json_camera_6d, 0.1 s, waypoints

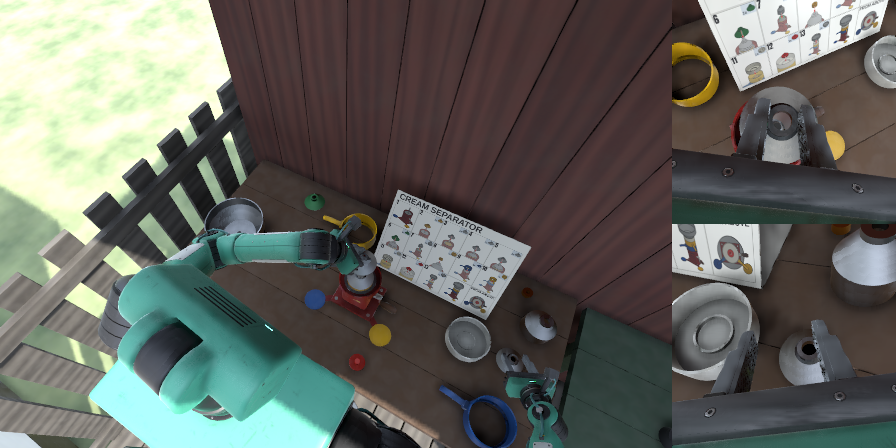R 514 388 1082, 7 -40 92, 100 6 -5, 49. L 75 86 1035, 59 16 79, 43 77 -48, 25. Base. Camera 1227, -2 -53 -85
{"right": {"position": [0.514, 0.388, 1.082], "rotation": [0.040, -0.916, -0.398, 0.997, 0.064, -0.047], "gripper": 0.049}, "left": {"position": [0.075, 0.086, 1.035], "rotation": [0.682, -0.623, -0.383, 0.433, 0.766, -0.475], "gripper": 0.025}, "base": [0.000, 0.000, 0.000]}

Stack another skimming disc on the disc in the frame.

{"right": {"position": [0.532, 0.401, 1.080], "rotation": [0.093, -0.913, -0.396, 0.985, 0.142, -0.096], "gripper": 0.049}, "left": {"position": [0.075, 0.086, 1.035], "rotation": [0.682, -0.623, -0.384, 0.432, 0.766, -0.476], "gripper": 0.001}, "base": [0.000, 0.000, -0.001]}
